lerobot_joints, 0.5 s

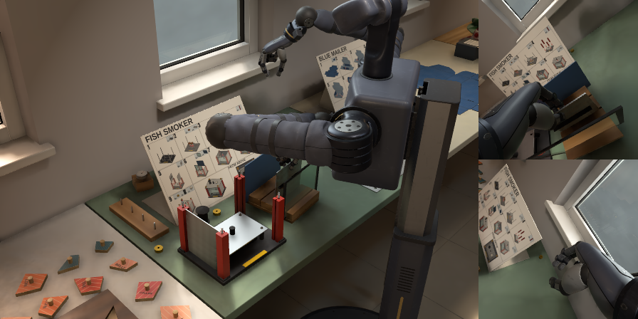R joints 81 93 -63 123 86 -70 23, 439 -380 332, 1 0 -100, 98 17 0, 22, tips 15 28 125, 24 65 125, 6 66 126, -10 40 66, -22 39 60. L joints 84 -3 -108 132 38 -100 118, 290 -86 152, 5 -2 -100, -94 32 -5, 0, tips 15 -40 124, 24 -53 126, 6 -53 125, -10 -40 61, -21 -39 55. Torso joints 757. Base. Camera -74 1307 1062, 30 -79 -53, -94 -35 -1
{"right_j1.pos": 80.8, "right_j2.pos": 92.6, "right_j3.pos": -63.1, "right_j4.pos": 123.4, "right_j5.pos": 86.1, "right_j6.pos": -70.0, "right_j7.pos": 22.8, "right_grip.pos": 23, "right_thumb_x.pos": 15.0, "right_thumb_y.pos": 28.4, "right_thumb_z.pos": 124.6, "right_index_x.pos": 23.7, "right_index_y.pos": 65.2, "right_index_z.pos": 125.5, "right_middle_x.pos": 5.9, "right_middle_y.pos": 65.6, "right_middle_z.pos": 125.5, "right_ring_x.pos": -10.0, "right_ring_y.pos": 39.7, "right_ring_z.pos": 66.2, "right_little_x.pos": -21.5, "right_little_y.pos": 39.1, "right_little_z.pos": 59.7, "left_j1.pos": 84.4, "left_j2.pos": -3.3, "left_j3.pos": -108.4, "left_j4.pos": 131.5, "left_j5.pos": 38.4, "left_j6.pos": -99.9, "left_j7.pos": 118.1, "left_grip.pos": 0, "left_thumb_x.pos": 14.8, "left_thumb_y.pos": -39.9, "left_thumb_z.pos": 124.1, "left_index_x.pos": 24.4, "left_index_y.pos": -52.8, "left_index_z.pos": 125.7, "left_middle_x.pos": 5.7, "left_middle_y.pos": -53.0, "left_middle_z.pos": 124.7, "left_ring_x.pos": -9.7, "left_ring_y.pos": -40.0, "left_ring_z.pos": 60.9, "left_little_x.pos": -20.7, "left_little_y.pos": -39.4, "left_little_z.pos": 54.9, "t1.pos": 756.5, "forward.pos": 0.0, "left.pos": 0.0, "turn_left.pos": 0.0}

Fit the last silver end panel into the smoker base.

{"right_j1.pos": 80.8, "right_j2.pos": 92.6, "right_j3.pos": -63.1, "right_j4.pos": 123.4, "right_j5.pos": 86.1, "right_j6.pos": -69.9, "right_j7.pos": 22.8, "right_grip.pos": 23, "right_thumb_x.pos": 15.2, "right_thumb_y.pos": 28.4, "right_thumb_z.pos": 124.6, "right_index_x.pos": 23.7, "right_index_y.pos": 66.0, "right_index_z.pos": 125.7, "right_middle_x.pos": 5.8, "right_middle_y.pos": 65.4, "right_middle_z.pos": 125.5, "right_ring_x.pos": -10.0, "right_ring_y.pos": 39.7, "right_ring_z.pos": 66.4, "right_little_x.pos": -21.1, "right_little_y.pos": 39.3, "right_little_z.pos": 58.8, "left_j1.pos": 82.4, "left_j2.pos": -1.8, "left_j3.pos": -99.5, "left_j4.pos": 133.4, "left_j5.pos": 41.4, "left_j6.pos": -105.5, "left_j7.pos": 111.9, "left_grip.pos": 0, "left_thumb_x.pos": 16.9, "left_thumb_y.pos": -55.6, "left_thumb_z.pos": 118.3, "left_index_x.pos": 21.7, "left_index_y.pos": -43.3, "left_index_z.pos": 122.0, "left_middle_x.pos": 5.4, "left_middle_y.pos": -46.6, "left_middle_z.pos": 121.7, "left_ring_x.pos": -9.6, "left_ring_y.pos": -41.0, "left_ring_z.pos": 57.3, "left_little_x.pos": -21.1, "left_little_y.pos": -40.5, "left_little_z.pos": 52.5, "t1.pos": 756.9, "forward.pos": 0.1, "left.pos": 0.0, "turn_left.pos": 0.0}
